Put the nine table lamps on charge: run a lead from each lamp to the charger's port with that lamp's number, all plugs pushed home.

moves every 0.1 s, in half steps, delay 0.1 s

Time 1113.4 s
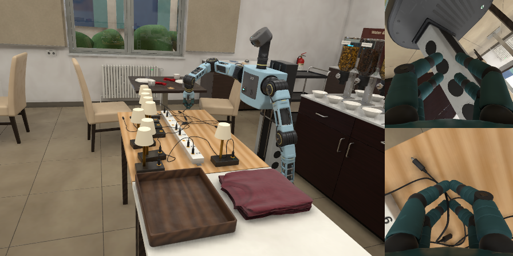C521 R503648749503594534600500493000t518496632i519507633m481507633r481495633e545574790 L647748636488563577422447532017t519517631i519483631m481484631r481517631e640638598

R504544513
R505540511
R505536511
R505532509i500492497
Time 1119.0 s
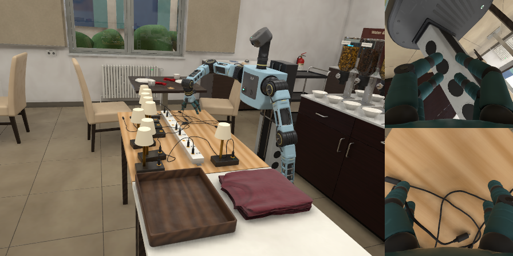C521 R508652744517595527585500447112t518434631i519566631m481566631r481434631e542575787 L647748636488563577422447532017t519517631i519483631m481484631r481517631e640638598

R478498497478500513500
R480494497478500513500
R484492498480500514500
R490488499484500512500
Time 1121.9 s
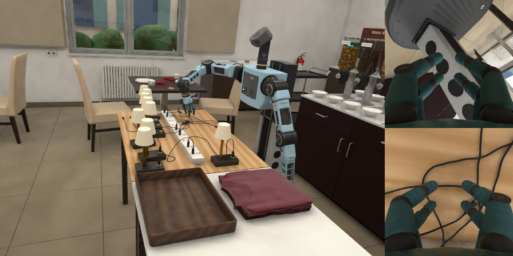C521 R507654727531595511534500406032t518476631i519524631m481525632r481474632e534576778 L647748636488563577422447532017t519517631i519483631m481484631r481517631e640638598

R499512462507546479500t500502499i500497499m500497499r500503499
R499508464505546476500t500503499i500495499m500495499r500503499
R498502466503546474500t500501500i500499500m500498500r500502500
R496490467501544474500m500499500r500501500
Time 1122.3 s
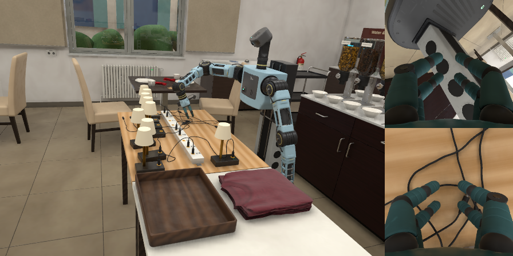C521 R507655721543590506513500401025t518479631i519520631m481521631r481478631e531578772 L647748636488563577422447532017t519517631i519483631m481484631r481517631e640638598

R498480469499544474500
R498470471497540475500
R499470478497538475500
R496484481497532479500
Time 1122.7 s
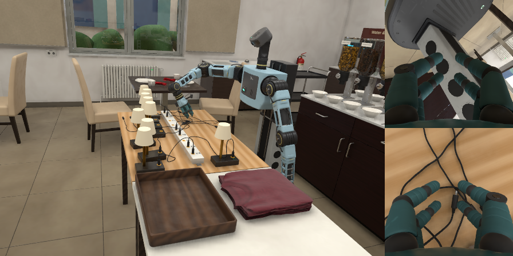C521 R506651716557582492487500401025t518479631i519521631m481521631r481479631e529580768 L647748636488563577422447532017t519517631i519483631m481484631r481517631e640638598

R498500486496524483500
R499508492497516490500
R501506496
hold
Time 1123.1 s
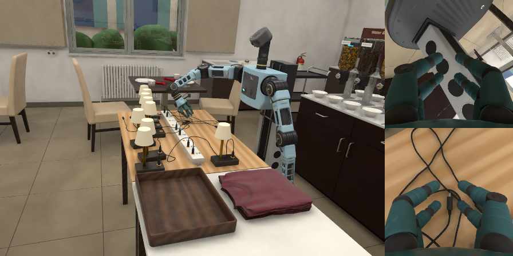C521 R506651714562577485476500403025t518479631i519521631m481521631r481479631e528582766 L647748636488563577422447532017t519517631i519483631m481484631r481517631e640638598

hold
hold
R501516504500508500500
R503530506500514500500
R503538508500514500500e501512504
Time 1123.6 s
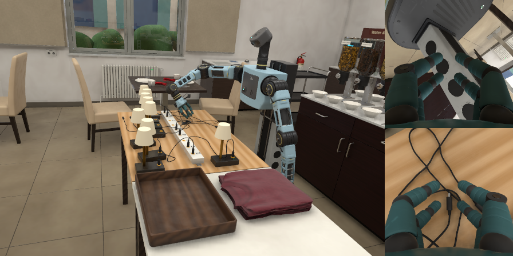C521 R506653714561577483474500403025t518479631i519521631m481521631r481479631e528583767 L647748636488563577422447532017t519517631i519483631m481484631r481517631e640638598

R501536506e500510498
R502530502
R502524500t500505500i500495500m500495500r500505500
R502516498
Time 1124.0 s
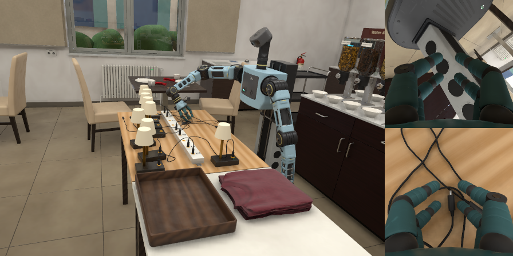C521 R506659714561577480469500405024t518480631i519520631m481520631r481480631e529585767 L647748636488563577422447532017t519517631i519483631m481484631r481517631e640638597

R501508496t500505500i500495500m500495500r500505500
R499502496t500505500i500495500m500495500r500505500
R499502494t500505500i500495500m500495500r500506500
Rt500505500i500495500m500495500
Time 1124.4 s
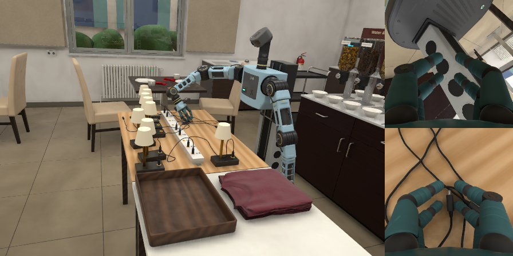C521 R506659714560577481469500405011t518487631i519514631m481515631r481482632e528585766 L647748636488563577422447532017t519517631i519483631m481484631r481517631e640638598

Rt500503500i500496500m500495500r500507499
R502492498i500498499m500498499r500505498
R502478498t500505498i500493497m500493497r500510496
R502458500t501500500i500499500m500499500r500505499
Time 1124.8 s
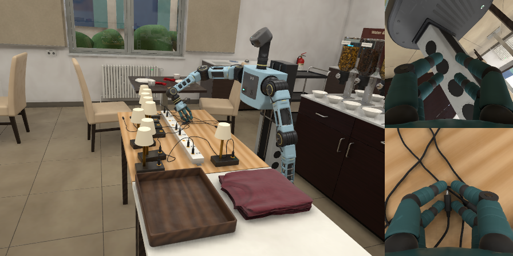C521 R505659713560577481469501405004t518490631i519510631m481511631r481486631e528585766 L647748636488563577422447532017t519517631i519483631m481484631r481517631e640638598

R502444500t500499501r500504501
R504454501t500498501r500501501
Rr500500501
R502488500
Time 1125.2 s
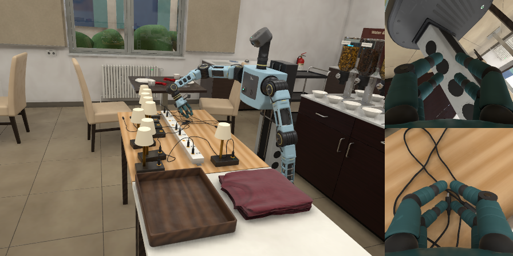C521 R506652713560577480469500405003t519490631i519509631m481510631r481490631e529583768 L647748636488563577422447532017t519517631i519483631m481484631r481517631e640638597

hold
hold
hold
Rt500494500i500506500m500505500r500495500
Rt500489500i500512500m500511500r500489500
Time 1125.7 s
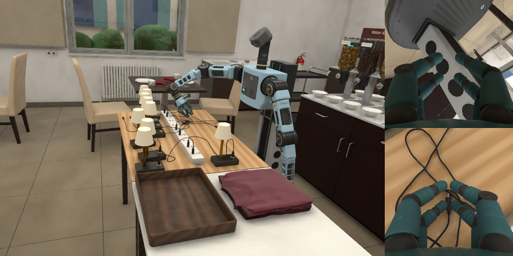C521 R505651713560577480469500405003t519490631i519510631m481510631r481490631e529582768 L647748636488563577422447532017t519517631i519483631m481484631r481517631e640638597

Rt500490500
Ri500507500
hold
hold
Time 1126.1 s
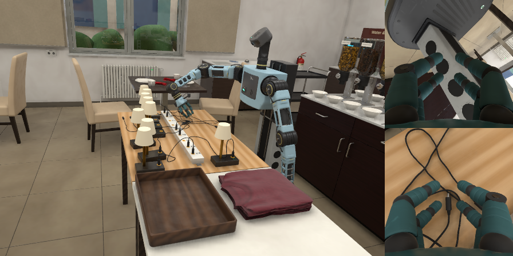C521 R505651713560577480469500405026t519479631i519521631m481521631r481479631e529582768 L647748636488563577422447532017t519517631i519483631m481484631r481517631e640638597

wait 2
R501516506500496500500
R503532510500494500500
R503540510500494500500
R503540508e497512490
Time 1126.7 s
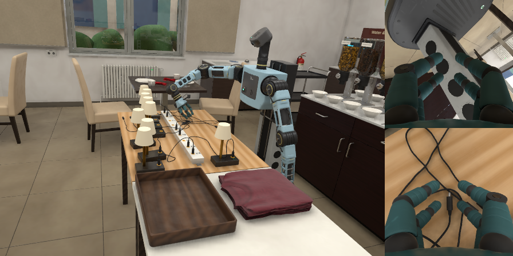C521 R506655714561577482471500404026t519479631i519521631m481521631r481479631e529584767 L647748636488563577422447532017t519517631i519483631m481484631r481517631e640638597

R501532504
R502524502t500506500i500495500m500495500r500506500
R502516498
R501508496t500506500i500495500m500495500r500506500
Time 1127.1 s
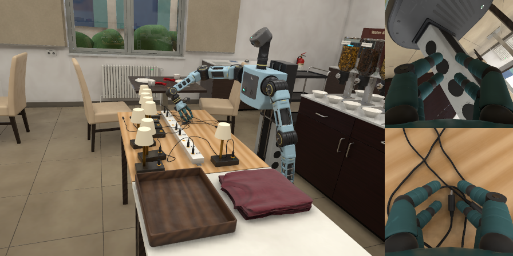C521 R506659715561577482472500404018t519483631i519518631m481518631r481483631e528585766 L647748636488563577422447532017t519517631i519483631m481484631r481517631e640638598

R501502494t500506500i500495500m500495500r500506500
R501502494t500506500i500495500m500495500
Rt500506500i500495500m500495500r500507499
Rt500502499i500498499m500498499r500504498
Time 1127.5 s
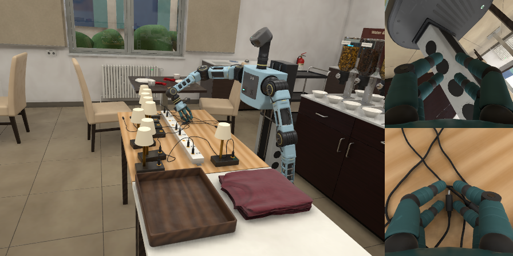C521 R506659714561577483472501404007t519489631i519513631m481514631r481485632e528585765 L647748636488563577422447532017t519517631i519483631m481484631r481517631e640638598

R500492498t500504498i500493498m500493498r500510497
R500478500t500499500i500498500m500497500r500505499
R500456500r500505500
R502444500
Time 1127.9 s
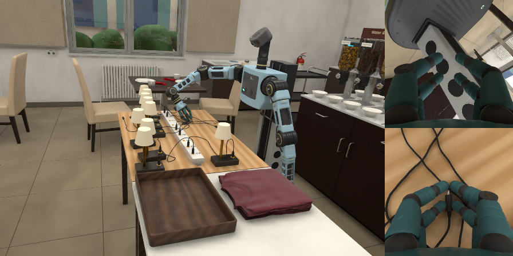C521 R505657714561577482472500404002t519491631i519509631m481512632r481488632e528584766 L647748636488563577422447532017t519517631i519483631m481484631r481517631e640638598

R504454501m500496499r500505499
R502472500m500495499
Rr500505498
Rm500494498r500506498
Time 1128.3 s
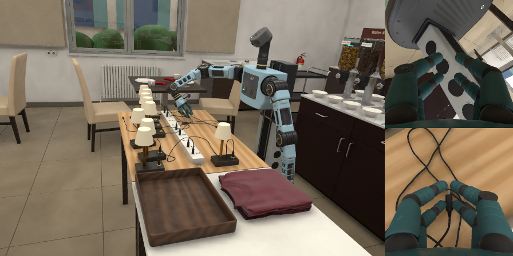C521 R505651714561577482472500404003t519491631i519510631m481512632r481488632e529582768 L647748636488563577422447532017t519517631i519483631m481484631r481517631e640638598

hold
hold
R501488510500510502500m500493497r500507498
R499482522500520502500
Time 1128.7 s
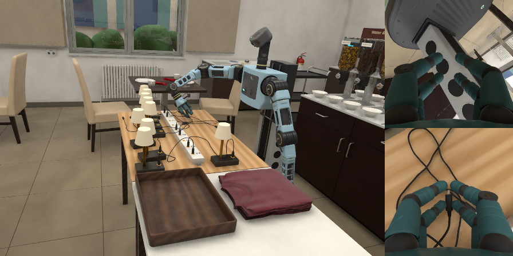C521 R505651714561577482471500404003t519491631i519510631m481512632r481488632e529582768 L647748636488563577422447532017t519517631i519483631m481484631r481517631e640638598

R496482530502532502500m500493497r500507497
R491490535502540502500m500493497r500508497e524488547
R487500535502546500500m500492497
R485506536500548500500r500508496
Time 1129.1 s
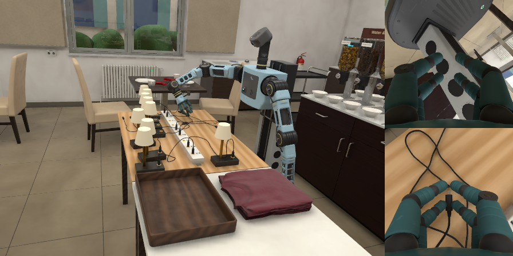C521 R504649719555578471453500412003t519490631i519510631m481512632r481488632e533580776 L647748636488563577422447532017t519517631i519483631m481484631r481517631e640638598

R485506536500550500500
R487506537500552500500
R489502535502552502500m500491496r500509496
R492498533502552502500
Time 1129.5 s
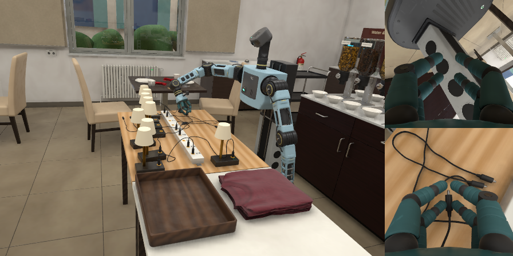C521 R501650724545578457430501428003t519490631i519510631m481512632r481489631e539580783 L647748636488563577422447532017t519517631i519483631m481484631r481517631e640638598

R494492528502552502500m500490496
R497492522502550502500
R500500516500548500500r500510496
R503512510500542500500m500490496
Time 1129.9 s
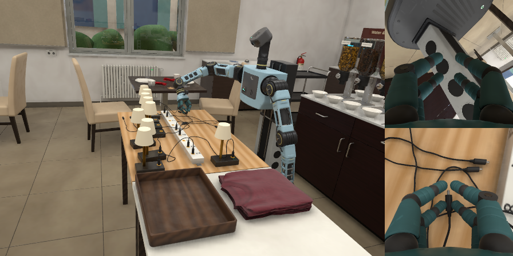C521 R500650728531579447413500450003t519490631i519510631m481512631r481489631e546580791 L647748636488563577422447532017t519517631i519483631m481484631r481517631e640638598

R503528504500536500500
R506542497500528502500m500489496r500511496
R513542476
R522534456m500489495e493502495
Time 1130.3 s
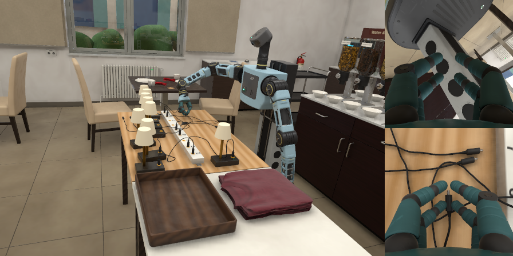C521 R500655727521579443406500465003t519490631i519510631m481511632r481489631e550581794 L647748636488563576422447532017t519517631i519483631m481484631r481517631e640638598

R525524447m500488495
R523516450t500494500i500506500m500494496r500506496
R516510468t500488500i500511500m500501496r500499496
Rt500490500m500503497r500497497
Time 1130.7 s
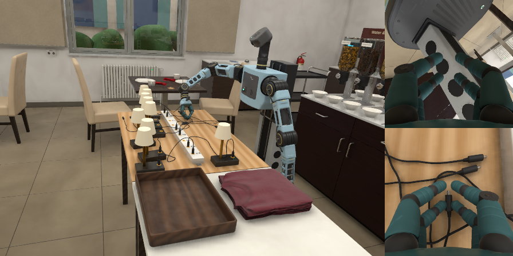C521 R503658720520579443406500467009t519487631i519512631m481512631r481488631e548581792 L647748636488563577422447532017t519517631i519483631m481484631r481517631e640638597

Rm500504498r500496498
Rm500505499r500495500
Rm500506502r500494502
R502498498498500500500m500505502r500495502
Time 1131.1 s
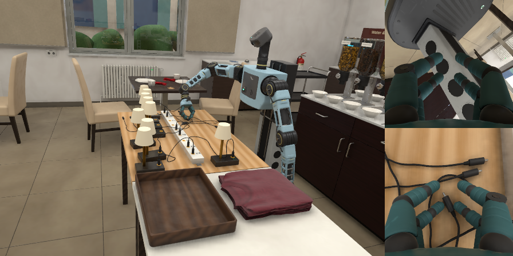C521 R504659719520579443406500467025t519479631i519521631m481517629r481483629e548581792 L647748636488563577422447532017t519517631i519483631m481484631r481517631e640638597

R502498502492500497500m500504502r500496502
R499498504483500494500
R499500510475498491500
R496500512467498488500t500503500i500497500m500498501r500502500
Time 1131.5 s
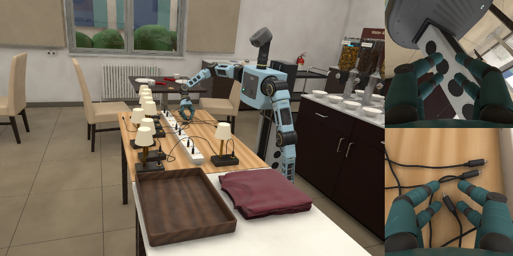C521 R504658719522575437406500466025t519479631i519521631m481521630r481479631e548582792 L647748636488563577422447532017t519517631i519483631m481484631r481517631e640638597

R498500514462496485500t500504499i500495499m500496499r500505499
R496500514458496484500t500502500i500498500m500498500r500502500
R496502514458496484500t500503499i500496499m500496499r500504499
R494502513458498484500t500500501i500501501m500500501r500500501
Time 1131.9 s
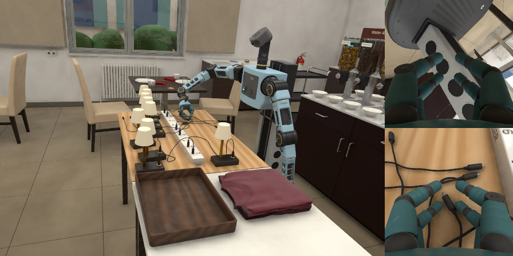C521 R503658721530557424407501464019t519483631i519517631m481518630r481482631e546587790 L647748636488563577422447532017t519517631i519483631m481484631r481517631e640638597

R494502511461498487500
R496502512465498487500e489544476
R497500510471498490500t500499500e493542479
R499502508479500491500e498540484
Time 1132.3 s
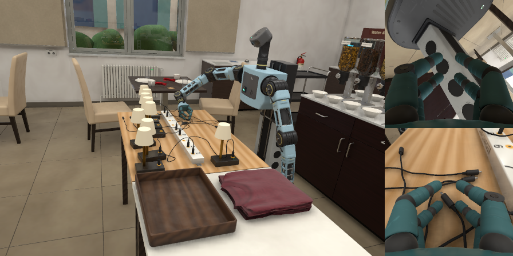C521 R502658723534539415407500463020t519482632i519518631m481518631r481482631e544593787 L647748636488563577422447532017t519517631i519483631m481484631r481517631e640638597

R501500504487500494500
hold
hold
hold
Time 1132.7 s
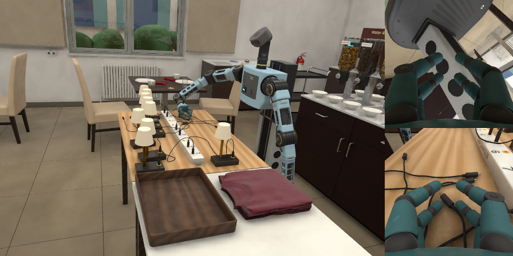C521 R502658724535533412407500463020t519482631i519518632m481518631r481482632e544596785 L647748636488563577422447532017t519517631i519483631m481484631r481517631e640638598

hold
hold
hold
R502500498500492500500
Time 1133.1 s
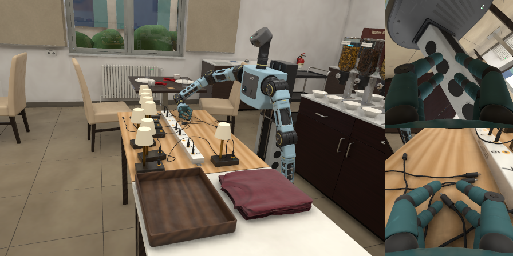C521 R502658724535533412407500463020t519482631i519518632m481518631r481482632e544596785 L647748636488563577422447532017t519517631i519483631m481484631r481517631e640638598

R500498498500484500500
R501498496500474500500e475524462
R499500494500464500500
R501500492500458500500
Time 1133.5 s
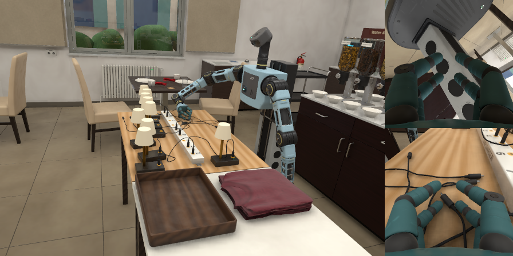C521 R502658723545533417412500452020t519482631i519518632m481518631r481482632e541599780 L647748636488563576422447532017t519517631i519483631m481484631r481517631e640638598

R501500492500456500500e460534418
R501500492500460500500e466532419
R503500494500464500500
R503500494500474500500
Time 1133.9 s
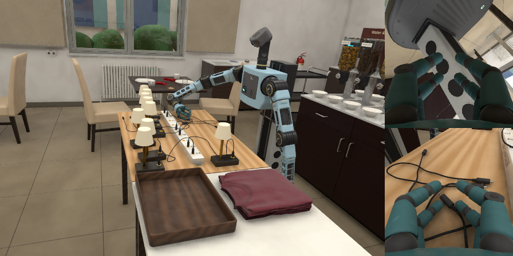C521 R502659723561533427423500436020t519482631i519518632m481518631r481482632e536603771 L647748636488563577422447532017t519517631i519483631m481484631r481517631e640638598

R502498496500482500500
hold
hold
hold
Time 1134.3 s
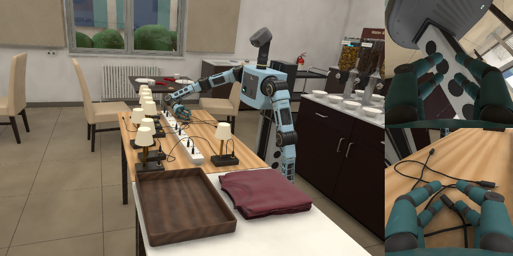C521 R502659722567532434430500429020t519482631i519518632m481518631r481482632e533605763 L647748636488563577422447532017t519517631i519483631m481484631r481517631e640638597

hold
hold
hold
R506500499
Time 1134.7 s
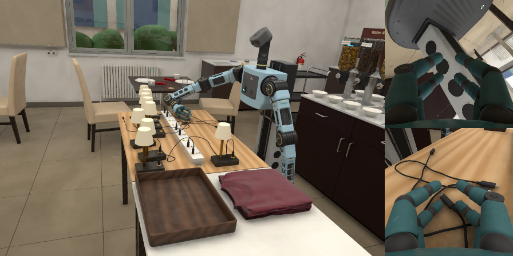C521 R503659722568533434430500428020t519482631i519518632m481518631r481482632e533605763 L647748636488563577422447532017t519517631i519483631m481484631r481517631e640638597

R513502496
hold
hold
hold
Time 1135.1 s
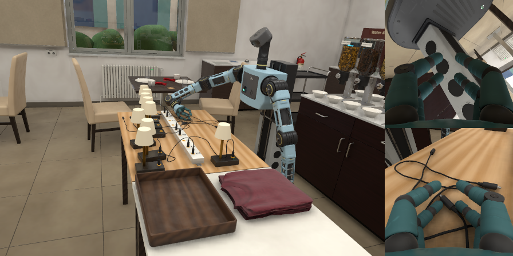C521 R504659722568533434430500428020t519482631i519518632m481518631r481482632e534605765 L647748636488563577422447532017t519517631i519483631m481484631r481517631e640638597

hold
hold
Rt500506500i500494500m500494500r500506500
hold
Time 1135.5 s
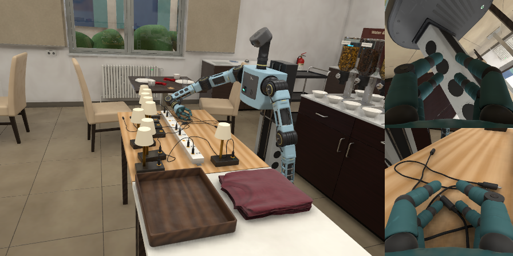C521 R504659722568533434430500428018t519483631i519517632m481518631r481483632e534605765 L647748636488563577422447532017t519517631i519483631m481484631r481517631e640638597

Rt500506500i500494500m500494500r500506500
Rt500506499i500494499m500500499r500501499
Rt500506499i500494499
Rt500505500i500494500
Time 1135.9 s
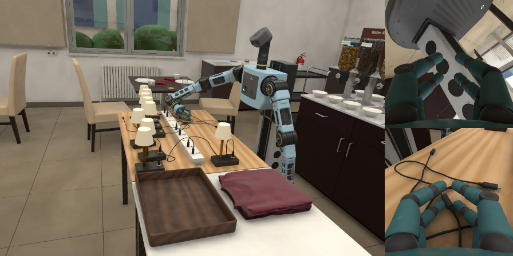C521 R504659722568533434430500428003t519491631i519510631m481516631r481486631e534605765 L647748636488563577422447532017t519517631i519483631m481484631r481517631e640638597

Rt500504500i500495500
Rt500504500i500495500
Rt500505500i500494500
Rt500506500i500493499
